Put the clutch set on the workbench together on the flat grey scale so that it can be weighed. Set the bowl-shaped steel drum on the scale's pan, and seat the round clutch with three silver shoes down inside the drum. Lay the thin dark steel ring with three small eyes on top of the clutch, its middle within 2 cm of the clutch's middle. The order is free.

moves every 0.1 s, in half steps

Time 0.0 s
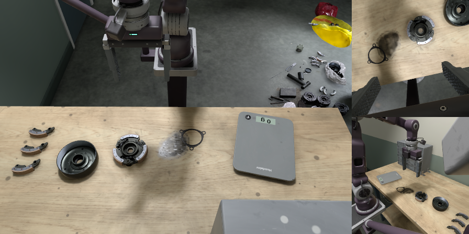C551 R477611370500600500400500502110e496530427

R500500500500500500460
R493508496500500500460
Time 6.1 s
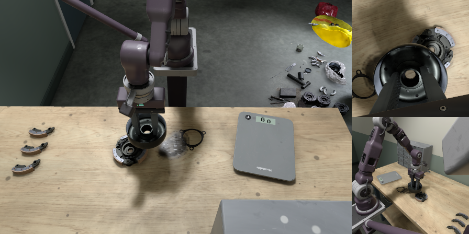C551 R477650357499600500400499502035e496540398

R623500504
R624502503
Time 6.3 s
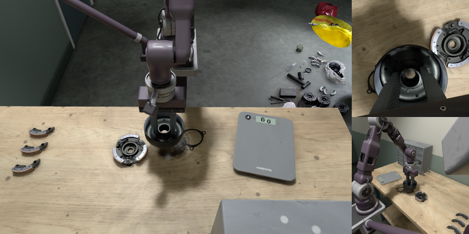C551 R489650358499600500400499502035e502539400

R624502503
R623502502
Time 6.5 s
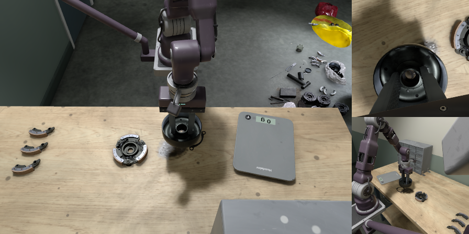C551 R501650358499600500400499502035e508539401

R622502503
R624502503
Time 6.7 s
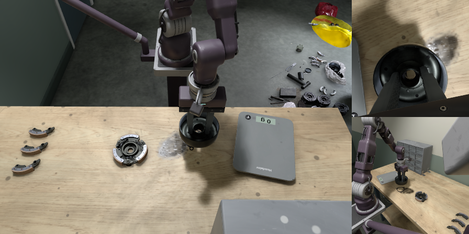C551 R516651358499600500400499502035e513540402

R624500503
R624502503
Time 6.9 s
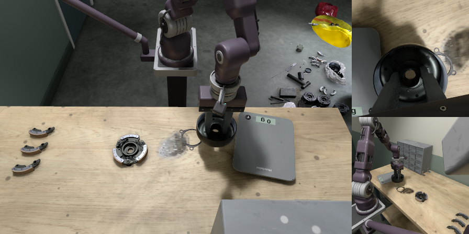C551 R529651359499600500400499502035e519541402

R624502503
R623502504
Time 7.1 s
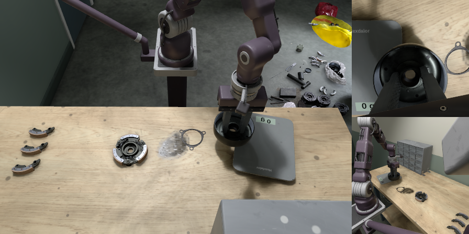C551 R541652359499600500400499502035e525542403

R619500503
R613502503
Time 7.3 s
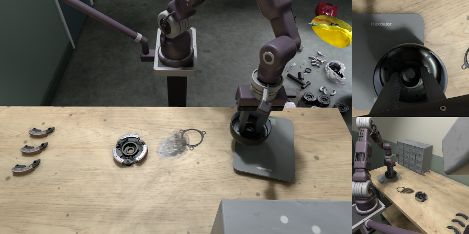C551 R552652360499600500400499502035e530545403

R590502502
R564500500
